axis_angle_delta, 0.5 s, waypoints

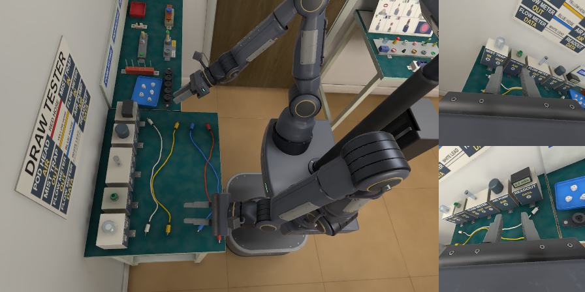R 517 -238 186, 81 27 -52, 4 -91 -41, 33. L 476 189 213, 94 -12 -32, 1 -93 37, 32. Base. Camera 496 371 986, -14 -45 -88, -99 5 13

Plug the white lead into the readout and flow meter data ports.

right position: 5.2 0.6 -5.8; rotation: -0.13 0.45 -0.88 24.6
left position: 6.5 -0.7 -6.7; rotation: -0.27 0.46 0.84 33.8
base: 0.0 0.0 0.0
